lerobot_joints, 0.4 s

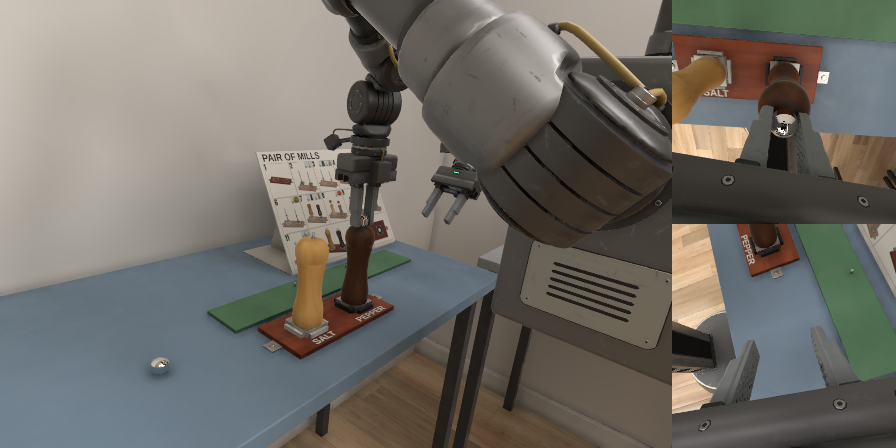R joints 113 64 -118 124 -41 21 -109, 440 -243 163, 5 64 -76, 100 -8 0, 52. L joints 126 1 -118 108 -53 26 10, 449 24 189, 0 0 -100, -12 -99 0, 22. Torso joints 730. Camera -19 605 392, 65 -71 -28, -72 -69 9
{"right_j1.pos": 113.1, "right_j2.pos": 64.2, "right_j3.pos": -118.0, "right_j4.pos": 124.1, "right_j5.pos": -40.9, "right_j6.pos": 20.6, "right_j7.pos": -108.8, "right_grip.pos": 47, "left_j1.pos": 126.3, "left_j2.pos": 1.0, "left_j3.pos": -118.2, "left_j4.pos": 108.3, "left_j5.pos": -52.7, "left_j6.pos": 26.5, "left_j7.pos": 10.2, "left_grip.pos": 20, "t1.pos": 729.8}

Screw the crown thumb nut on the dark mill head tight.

{"right_j1.pos": 113.0, "right_j2.pos": 64.2, "right_j3.pos": -118.0, "right_j4.pos": 124.1, "right_j5.pos": -40.8, "right_j6.pos": 20.5, "right_j7.pos": -108.8, "right_grip.pos": 47, "left_j1.pos": 129.7, "left_j2.pos": -0.8, "left_j3.pos": -123.1, "left_j4.pos": 108.7, "left_j5.pos": -46.1, "left_j6.pos": 28.1, "left_j7.pos": -38.0, "left_grip.pos": 0, "t1.pos": 729.9}
